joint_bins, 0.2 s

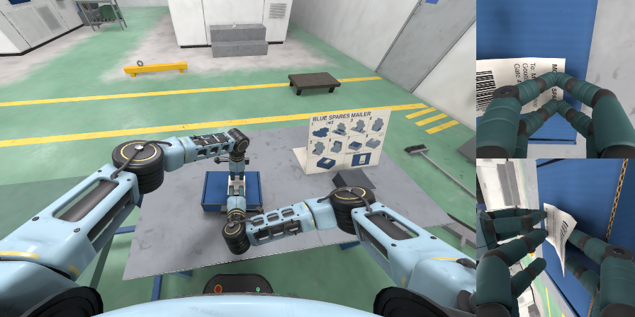R joints 54 15 -110 105 -12 -92 -71, 438 7 118, 87 1 -50, -50 0 -87, 23, tips 19 -19 131, 19 21 132, -19 19 131, -19 -19 131. L joints 77 1 -106 51 90 -69 -127, 534 6 97, 0 0 -100, 100 1 0, 0, tips 19 4 129, 19 -5 130, -19 -3 129, -19 6 129. Torso joints 807. Base. Head 0 50. Camera 131 0 703, 64 0 -77, 0 -100 0

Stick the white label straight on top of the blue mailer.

125 127 126 132 125 122 129 48 128 128 128 128 127 128 128 128 128 128 128 128 128 128 128 127 128 128 127 0 128 128 128 128 128 128 128 128 128 128 127 128 128 128 128 128 128 128
